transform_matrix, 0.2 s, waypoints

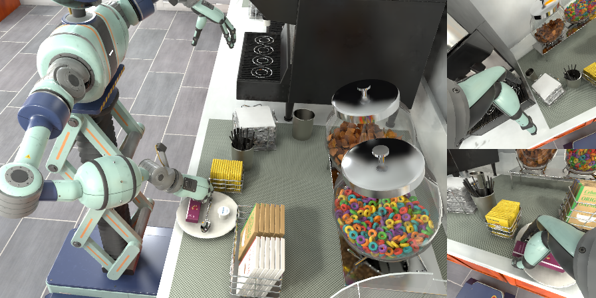R 415 -271 29, -8 49 -87, 100 0 -9, 29, tips 15 17 125, 15 78 126, 6 43 74, -10 40 66. L 420 98 321, 1 0 -100, -100 0 -1, 96, tips 15 12 123, 21 -106 124, 4 -106 125, -13 -107 122. Camera 591 -1174 947, -8 77 -64, 99 11 0
right matrix: 0.044 0.996 -0.077 0.415 0.870 0.000 0.493 -0.271 0.491 -0.089 -0.866 0.029; gripper: 0.029; thumb: 0.015 0.017 0.125; index: 0.015 0.078 0.126; middle: 0.006 0.043 0.074; ring: -0.010 0.040 0.066
left matrix: 0.000 -1.000 0.006 0.420 -1.000 0.000 0.000 0.098 0.000 -0.006 -1.000 0.321; gripper: 0.096; thumb: 0.015 0.012 0.123; index: 0.021 -0.106 0.124; middle: 0.004 -0.106 0.125; ring: -0.013 -0.107 0.122

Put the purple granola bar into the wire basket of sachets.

right matrix: 0.040 0.997 -0.068 0.415 0.869 -0.001 0.494 -0.271 0.492 -0.079 -0.867 0.029; gripper: 0.018; thumb: 0.015 0.025 0.125; index: 0.015 0.069 0.126; middle: 0.006 0.044 0.074; ring: -0.010 0.041 0.066
left matrix: 0.001 -1.000 0.002 0.420 -1.000 -0.001 0.003 0.098 -0.003 -0.002 -1.000 0.321
